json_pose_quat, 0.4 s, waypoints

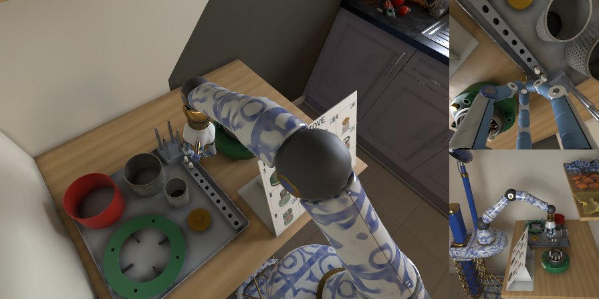R 608 41 979, 0 0 -100, 94 33 0, 6, tips 0 -11 145, 9 6 146, -10 6 145. Base. Camera 264 264 1636, 39 -37 -84, -62 -78 5
{"arm": {"position": [0.608, 0.041, 0.979], "rotation": [0.002, -0.579, -0.815, 0.000], "gripper": 0.006, "thumb": [0.000, -0.011, 0.145], "index": [0.009, 0.006, 0.146], "middle": [-0.010, 0.006, 0.145]}, "base": [0.000, 0.000, 0.000]}

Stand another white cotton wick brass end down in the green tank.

{"arm": {"position": [0.661, -0.108, 1.018], "rotation": [0.002, -0.383, -0.924, -0.002], "gripper": 0.000, "thumb": [0.000, -0.002, 0.141], "index": [-0.003, -0.002, 0.138], "middle": [0.002, -0.001, 0.139]}}
